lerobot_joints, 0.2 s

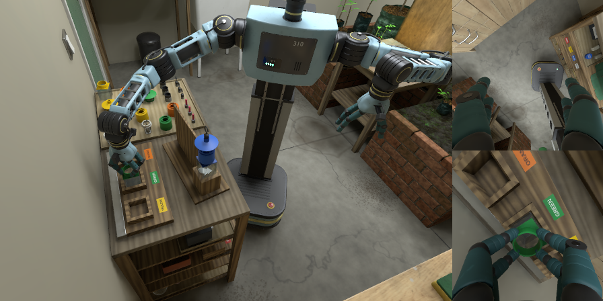R joints 59 53 -55 56 -110 87 90, 538 -480 932, -1 0 -100, 4 100 0, 25, tips 19 -21 129, 19 20 130, -19 19 129, -19 -20 130. L joints 89 80 -71 133 -77 103 -35, 341 277 1124, 0 0 -100, 0 -100 0, 112, tips 19 66 131, 19 -66 131, -19 -66 131, -19 66 131. Torso joints 773. Base. Camera 1075 -67 1708, -67 -9 -74, -18 98 5
{"right_j1.pos": 58.8, "right_j2.pos": 53.1, "right_j3.pos": -55.3, "right_j4.pos": 56.0, "right_j5.pos": -110.0, "right_j6.pos": 87.1, "right_j7.pos": 90.2, "right_grip.pos": 22, "right_thumb_x.pos": 19.3, "right_thumb_y.pos": -20.5, "right_thumb_z.pos": 129.1, "right_index_x.pos": 18.6, "right_index_y.pos": 20.3, "right_index_z.pos": 129.7, "right_middle_x.pos": -18.6, "right_middle_y.pos": 19.5, "right_middle_z.pos": 129.5, "right_ring_x.pos": -18.6, "right_ring_y.pos": -20.4, "right_ring_z.pos": 129.8, "left_j1.pos": 89.2, "left_j2.pos": 79.9, "left_j3.pos": -70.9, "left_j4.pos": 133.0, "left_j5.pos": -77.5, "left_j6.pos": 103.4, "left_j7.pos": -35.5, "left_grip.pos": 100, "left_thumb_x.pos": 18.6, "left_thumb_y.pos": 66.1, "left_thumb_z.pos": 131.0, "left_index_x.pos": 18.6, "left_index_y.pos": -66.1, "left_index_z.pos": 131.0, "left_middle_x.pos": -18.6, "left_middle_y.pos": -66.1, "left_middle_z.pos": 131.0, "left_ring_x.pos": -18.6, "left_ring_y.pos": 66.1, "left_ring_z.pos": 131.0, "t1.pos": 772.5, "forward.pos": 0.0, "left.pos": 0.0, "turn_left.pos": 0.0}

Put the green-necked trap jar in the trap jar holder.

{"right_j1.pos": 58.6, "right_j2.pos": 52.9, "right_j3.pos": -55.4, "right_j4.pos": 55.7, "right_j5.pos": -110.1, "right_j6.pos": 86.7, "right_j7.pos": 90.1, "right_grip.pos": 9, "right_thumb_x.pos": 18.3, "right_thumb_y.pos": 5.2, "right_thumb_z.pos": 117.2, "right_index_x.pos": 20.6, "right_index_y.pos": -20.7, "right_index_z.pos": 102.7, "right_middle_x.pos": -16.6, "right_middle_y.pos": -20.5, "right_middle_z.pos": 104.5, "right_ring_x.pos": -16.6, "right_ring_y.pos": 20.6, "right_ring_z.pos": 102.8, "left_j1.pos": 89.2, "left_j2.pos": 79.9, "left_j3.pos": -70.9, "left_j4.pos": 133.0, "left_j5.pos": -77.5, "left_j6.pos": 103.4, "left_j7.pos": -35.4, "left_grip.pos": 100, "left_thumb_x.pos": 18.6, "left_thumb_y.pos": 66.1, "left_thumb_z.pos": 131.0, "left_index_x.pos": 18.6, "left_index_y.pos": -66.1, "left_index_z.pos": 131.0, "left_middle_x.pos": -18.6, "left_middle_y.pos": -66.1, "left_middle_z.pos": 131.0, "left_ring_x.pos": -18.6, "left_ring_y.pos": 66.2, "left_ring_z.pos": 131.0, "t1.pos": 772.5, "forward.pos": 0.0, "left.pos": 0.0, "turn_left.pos": 0.0}
